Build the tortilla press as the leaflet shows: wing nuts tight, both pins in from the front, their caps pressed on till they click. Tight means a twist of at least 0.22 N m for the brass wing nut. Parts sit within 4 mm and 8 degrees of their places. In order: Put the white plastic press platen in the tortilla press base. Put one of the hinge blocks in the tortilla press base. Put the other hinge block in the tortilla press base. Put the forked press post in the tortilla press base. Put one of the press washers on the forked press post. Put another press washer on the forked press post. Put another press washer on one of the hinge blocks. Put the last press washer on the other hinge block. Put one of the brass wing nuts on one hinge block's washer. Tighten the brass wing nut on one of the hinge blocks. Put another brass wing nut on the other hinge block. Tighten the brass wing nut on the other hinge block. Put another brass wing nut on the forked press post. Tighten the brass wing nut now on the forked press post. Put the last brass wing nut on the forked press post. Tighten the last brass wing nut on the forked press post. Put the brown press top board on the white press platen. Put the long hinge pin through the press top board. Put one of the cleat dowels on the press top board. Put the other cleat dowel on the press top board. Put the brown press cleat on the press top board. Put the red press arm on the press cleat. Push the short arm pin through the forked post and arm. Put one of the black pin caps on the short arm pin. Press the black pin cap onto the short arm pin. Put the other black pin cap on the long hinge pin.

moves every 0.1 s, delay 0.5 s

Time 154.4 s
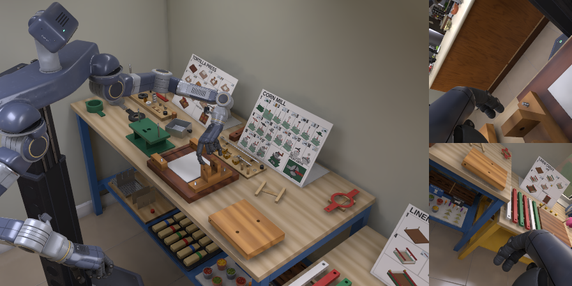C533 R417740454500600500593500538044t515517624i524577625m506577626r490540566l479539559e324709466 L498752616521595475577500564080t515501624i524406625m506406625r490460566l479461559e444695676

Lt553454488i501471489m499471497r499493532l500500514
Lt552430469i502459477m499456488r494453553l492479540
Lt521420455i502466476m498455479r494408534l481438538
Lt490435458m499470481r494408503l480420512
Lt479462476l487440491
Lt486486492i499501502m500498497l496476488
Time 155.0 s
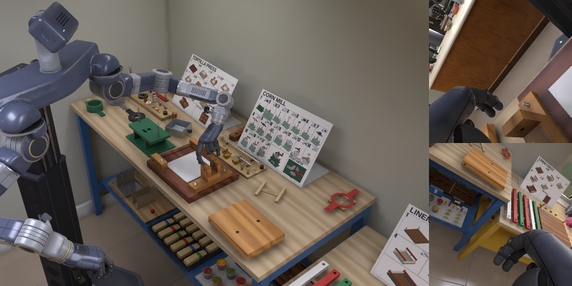C533 R417740454500600500593500538044t515517624i524577625m506577626r490540566l479539559e324709466 L498752616521595475577500564076t544484624i525391622m506394626r489461576l479462563e444695676

Lt496505505i494520518m499523516r500505503l500497497
Lt495522513i490553530m499572518r502545517l503520511
Lt485536512i492580524m501600485r505587498l512560506
Lt472544503i496573509m502581455r507586461l516572481
Lt471539495i500545498m503538454r506552451l513555462
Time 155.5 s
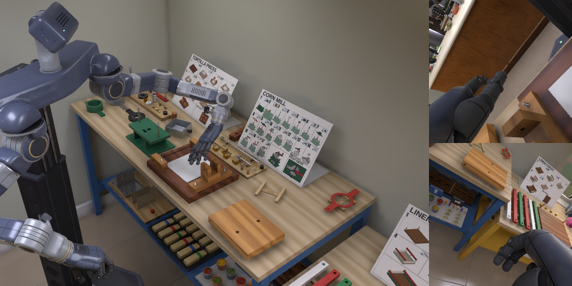C533 R417740454500600500593500538044t515517624i524577625m506577626r490540566l479539559e324709466 L498752616520595475577500564029t558397574i527358598m505348604r483362603l459383591e444695676

Lt480524493m501508477l509522465
Lt489512497i501506498m500501493r500502490l504504482
Lt495503497i500503499r500500494l501500492
L499499505500498500500t497502498
L500499512501493501500i500501500
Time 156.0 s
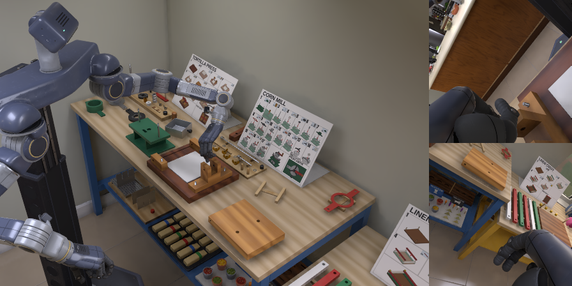C533 R417740454500600500593500538044t515517624i524577625m506577626r490540566l479539559e324709466 L498752616521595475577500564000t538437587i516441627m506454588r489456590l471452589e444695676

L500500519502488502500
L500500525502484502500e485497511
L501500528502483502500
L501500529502482502500
L501500528502482503500
